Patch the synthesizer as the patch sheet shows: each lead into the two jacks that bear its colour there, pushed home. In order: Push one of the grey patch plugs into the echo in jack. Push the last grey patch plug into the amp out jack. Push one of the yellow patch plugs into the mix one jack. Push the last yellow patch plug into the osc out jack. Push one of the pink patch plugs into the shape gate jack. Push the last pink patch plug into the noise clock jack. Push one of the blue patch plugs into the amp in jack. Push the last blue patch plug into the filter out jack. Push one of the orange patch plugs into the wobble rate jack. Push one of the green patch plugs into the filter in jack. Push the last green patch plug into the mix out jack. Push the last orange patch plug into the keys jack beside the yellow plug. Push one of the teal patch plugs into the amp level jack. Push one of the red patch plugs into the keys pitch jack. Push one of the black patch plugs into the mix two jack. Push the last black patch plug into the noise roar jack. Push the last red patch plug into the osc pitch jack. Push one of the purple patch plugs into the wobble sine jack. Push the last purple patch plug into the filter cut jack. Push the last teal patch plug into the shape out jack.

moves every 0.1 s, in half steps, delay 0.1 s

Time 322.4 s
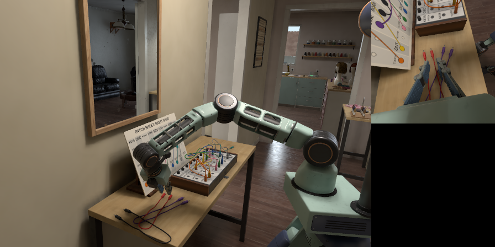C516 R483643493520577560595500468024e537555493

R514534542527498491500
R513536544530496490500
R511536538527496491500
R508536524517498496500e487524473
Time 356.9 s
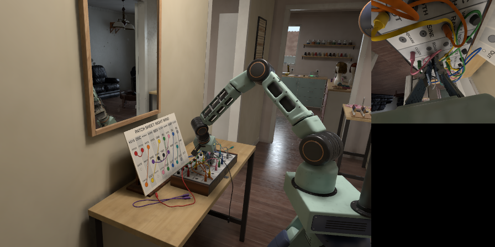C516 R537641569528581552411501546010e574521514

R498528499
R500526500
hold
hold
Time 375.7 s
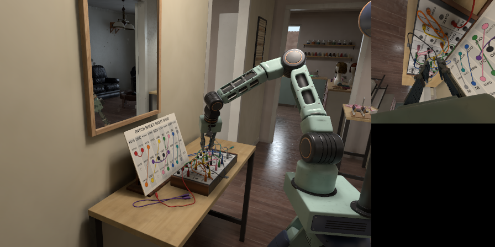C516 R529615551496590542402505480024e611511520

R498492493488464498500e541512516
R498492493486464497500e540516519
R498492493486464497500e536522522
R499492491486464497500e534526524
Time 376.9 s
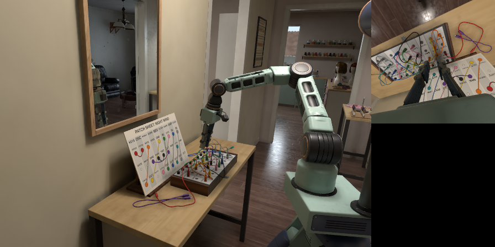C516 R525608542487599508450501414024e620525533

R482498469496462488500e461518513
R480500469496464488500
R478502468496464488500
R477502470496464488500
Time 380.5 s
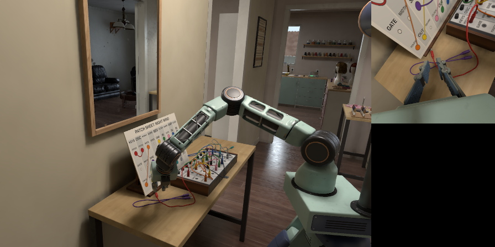C516 R476642495484579559596500527024e547549508

R500500500
hold
R499502502500500500496
R498508512506500502500e496512500
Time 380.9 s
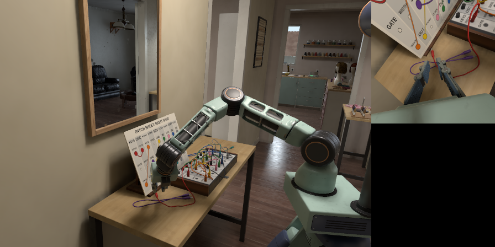C516 R476642495484579558596500527024e547549508

R494516521514500503500
R490528532523500507500
R489534541529500509500
R488538543531500510500
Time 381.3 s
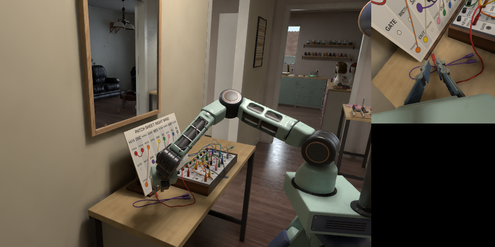C516 R475647501481571568596500527020e543554505

R490538537527498508500e474542477
R493534523518498505500e483538487
R498534510507500503500e488530491
R499526502e493520495
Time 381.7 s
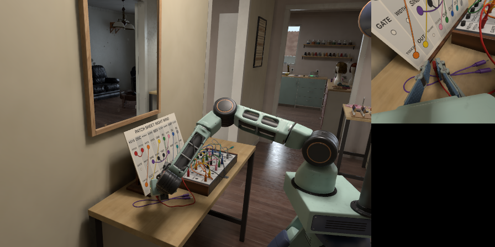C516 R473655507478558578596500528020e539562501

R500518500
R500510500
hold
hold
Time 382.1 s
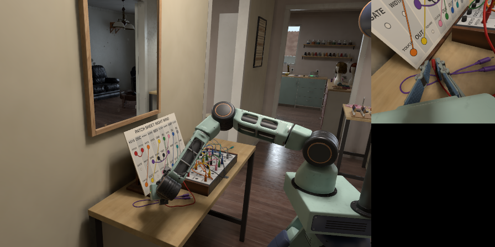C516 R472657508477557579596501527020e538563501

R500504500498500499480
hold
R500502500
hold
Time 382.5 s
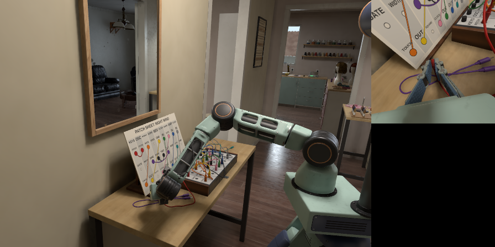C516 R473657508478557579596500527011e539563501

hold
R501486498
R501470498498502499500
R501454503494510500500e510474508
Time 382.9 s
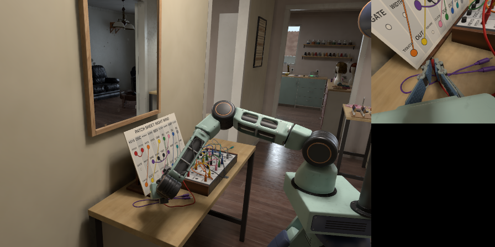C516 R473654507478558578596500527010e539561501

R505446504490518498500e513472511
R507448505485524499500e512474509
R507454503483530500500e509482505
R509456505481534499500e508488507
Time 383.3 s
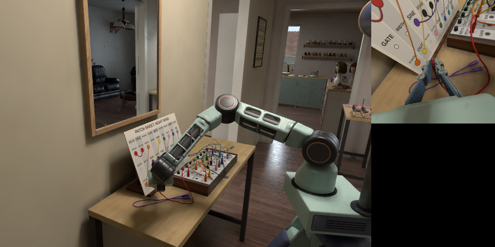C516 R474643508492566574600502510012e542555503

R509458505479534498500e506492507
R510458506479532498500e508490507
R514460509480532501500e509488510
R517460513481534504500e516490519
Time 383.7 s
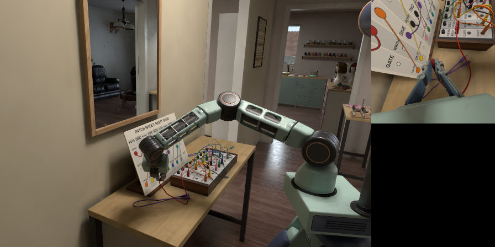C516 R476634510509577563599501485011e544553505

R521462517481534505500
R523464517481532505500
R523462517481532505500e523466513
R525464518483534506500
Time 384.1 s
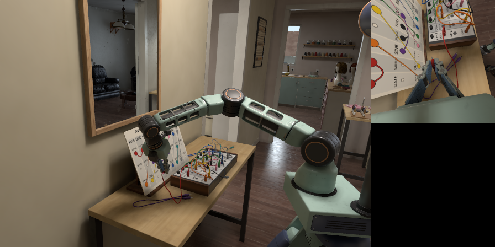C516 R481626513520586547592501461011e548549510

R527464519484534509500
R531468520483532511500
R531468518483532511500
R535470520483534511500
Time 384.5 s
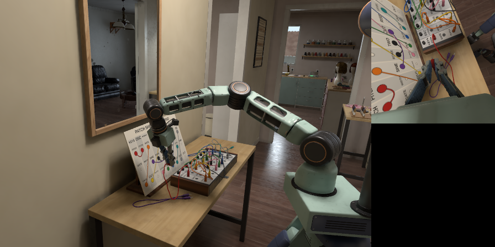C516 R487619517523592531579501439011e557543516

R534472522484534513500
R533474521486532514500
R534476522488532515500e560486540
R534476522487534517500
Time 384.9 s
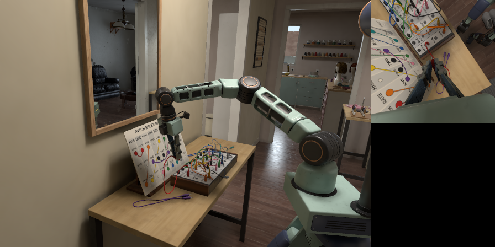C516 R495613522518597516562501421011e569538525

R534478524487534517500
R532480523487532517500
R530484522490532515500
R530488522492534516500
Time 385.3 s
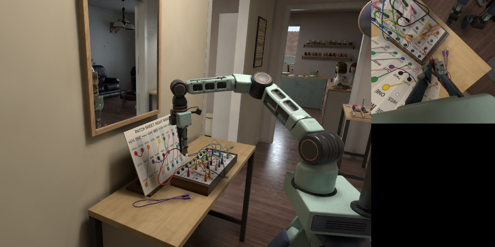C516 R502608527508600504540500408011e584534531

R530490522493534519500e574490524
R527492523495532519500
R524496526495532519500
R522502528497532520500
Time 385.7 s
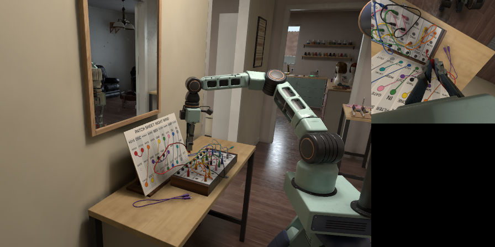C516 R508607532494600499515500401011e600532535

R522506528497532518500
R519508529499532519500e565494504
R517510528501532520500e563496503
R515512527503532520500
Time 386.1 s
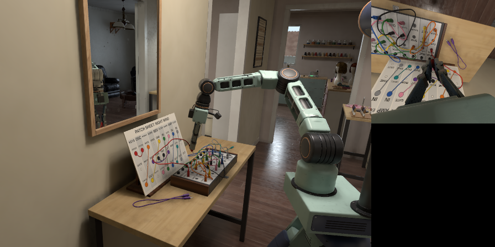C516 R512609538479598502492500400011e614530536

R515516527503534520500
R512522524504532519500
R509528521505532519500
R505534515507534520500e520476482
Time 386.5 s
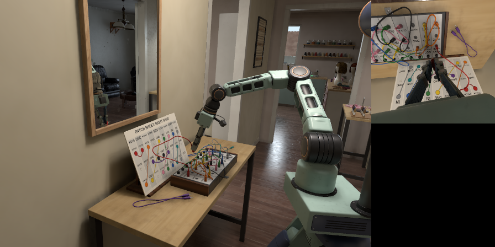C516 R514613544466593512467500406011e623526534

R505536508508534518500e506472479
R504540506508532518500e492468476
R502540505508530518500e481472478
R503544503505526515500e476488491
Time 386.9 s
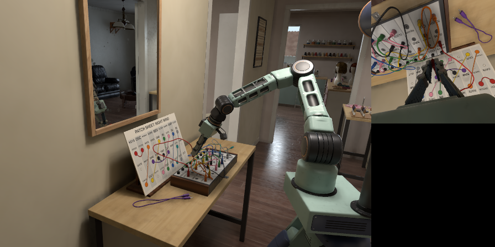C516 R515622545458587527445499416011e622520529

R501548503505522510500e474506505
R501552503502514507500e478522519
R500552500e484532526
R500540500
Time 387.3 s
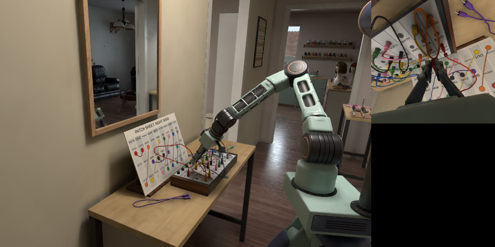C516 R515633546457584532437497423011e617524532

R502528501
hold
R500504500
R500500500
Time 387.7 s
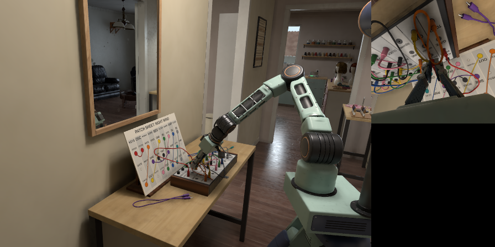C516 R515637546457584532437497423011e617527534

hold
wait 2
R497506497504500501500
R495512496507500503500
R498512499
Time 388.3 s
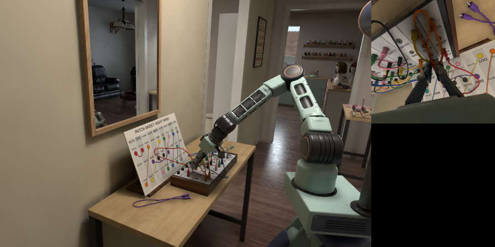C516 R515637545456583534437498423011e616528535

R503508503501500503500
R509504510
R512502513
R513500516
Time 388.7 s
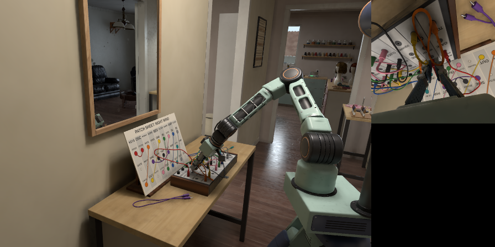C516 R516639547455582535437498423011e617529536

R512498513
R505496504
R496496494
R488496487
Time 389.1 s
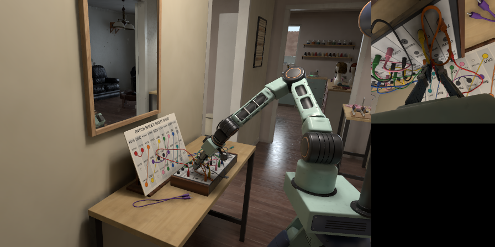C516 R518639548455582535437498423011e619529536

R486498486
R491504490
R495508496
R500514500
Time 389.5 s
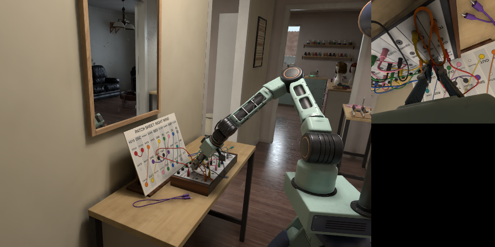C516 R515639546455582535437498423011e616529536

R500516500
hold
R500506500
hold
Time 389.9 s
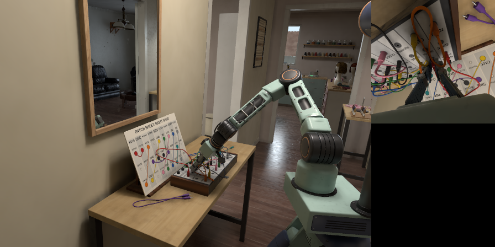C516 R515641546455582535437498423010e616531537

hold
R500510500
R501518498
R501524498
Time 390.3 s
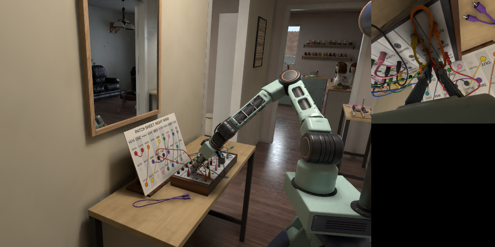C516 R515642546454582536437499423010e616532538

R501526498
R501520498
R500520500
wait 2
R500508500499500497500
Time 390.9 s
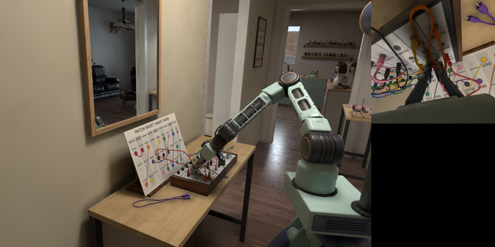C516 R515643546454581536437499423010e616534539

R500498500500500500500
R500496500
hold
R500496500502500501500
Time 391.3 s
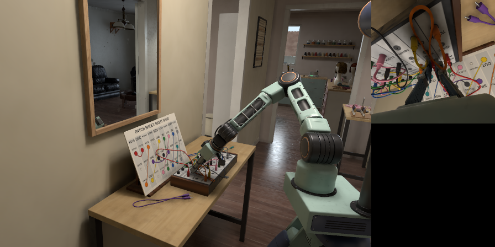C516 R515643546454581536437499423010e616533538

hold
hold
R500496500500500500510
R500496500502500501509
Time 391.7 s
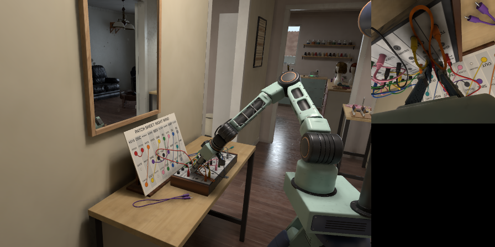C516 R515643546454581537437499423010e616533538

hold
hold
hold
hold
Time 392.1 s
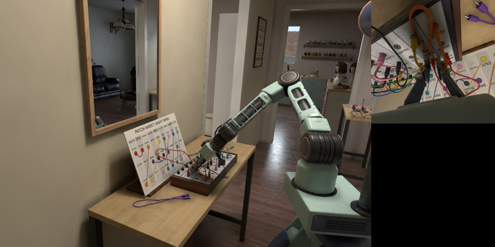C516 R515642546454580537437499423019e616533538

R487480512500500500511
R475462520
R480472514
R492490505
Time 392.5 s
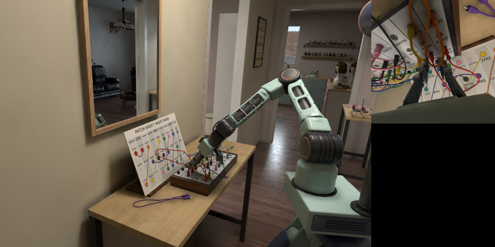C516 R512637549454580537437499423030e614529536

hold
hold
hold
hold
R508486495500500500494
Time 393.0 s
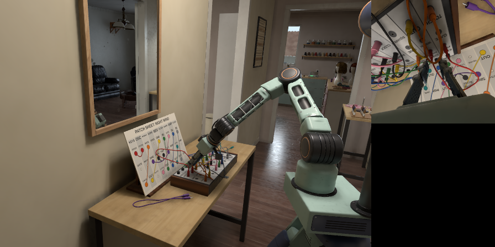C516 R512637549454580537437499423030e614529536

R518470487
R528444478
R536428473498500499500
R536426469497498497500e540428434
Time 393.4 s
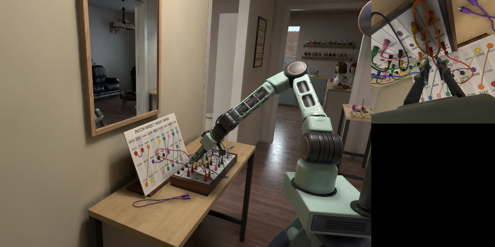C516 R517626545454580537437499423024e621518528

R527438470495494492500e530442439
R513458473491486484500e513464460
R499476474487482478500e500494494
R490486475486478475500e493522525
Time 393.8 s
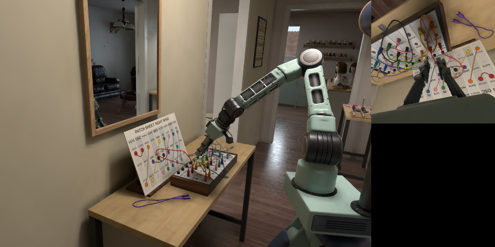C516 R521616539460587528444501417024e625510519

R489494472485478473500e484538541
R491494473485476473500e475540542
R489494472485476473500
R487494467487478473500
